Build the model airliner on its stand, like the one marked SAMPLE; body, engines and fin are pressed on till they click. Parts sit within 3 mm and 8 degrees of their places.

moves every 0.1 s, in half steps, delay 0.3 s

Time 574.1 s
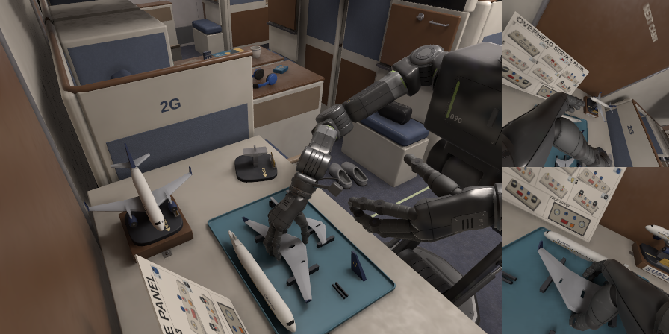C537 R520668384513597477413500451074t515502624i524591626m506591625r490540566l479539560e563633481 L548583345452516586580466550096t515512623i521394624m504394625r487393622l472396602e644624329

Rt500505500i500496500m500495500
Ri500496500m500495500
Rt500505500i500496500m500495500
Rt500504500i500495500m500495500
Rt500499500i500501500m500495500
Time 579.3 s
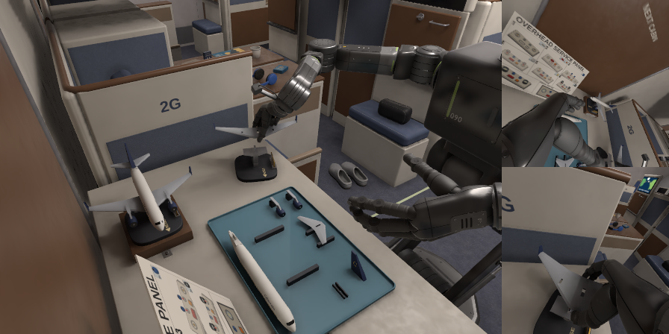C537 R502641482461592494489502599061t515508624i524587625m506582625r490542557l478542552e558595529 L548583345452517586580466550096t515512623i521394624m504394625r487393622l472396602e644624330

R489524476500498500500e490492474
R488528473e489502470
R490526478e493506475
R497524488
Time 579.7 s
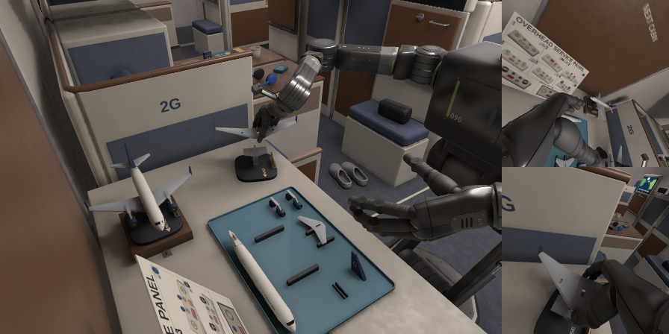C537 R501642481461592494489502599061t515508624i524587625m506582625r490542557l478542552e557594528 L548582345452517586580466550096t515512623i521394624m504394625r487393622l472396602e644624329

R500514496
R502510499
hold
hold
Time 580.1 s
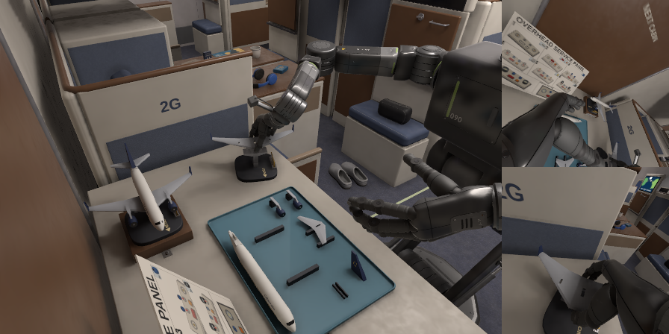C537 R499648476461592494489502599061t515508624i524587625m506582625r490542557l478542552e555595522 L548582345452516586580466550096t515512623i521394624m504394625r487393622l472396602e644624330

hold
R503498501
R503502503501498502500
R502506504
R501506502
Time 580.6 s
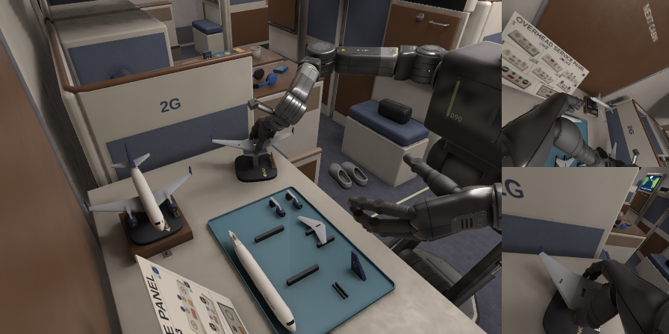C537 R498650476461592494489502599061t515508624i524587625m506582625r490542557l478542552e555596522 L548583345452517586580466550096t515512623i521394624m504394625r487393622l472396602e644624330

R503506501
R503508501
R503508501
R503508501
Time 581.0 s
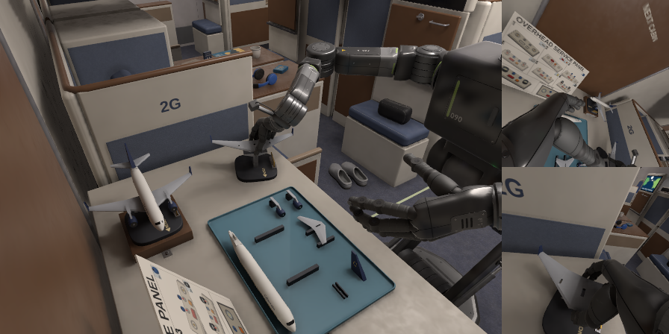C537 R498651476461592494488501599061t515508624i524587625m506582625r490542557l478542552e555596522 L548583345452517586580466550096t515512623i521394624m504394625r487393622l472396602e644624330

R503508501
R500506500
R500506500
hold
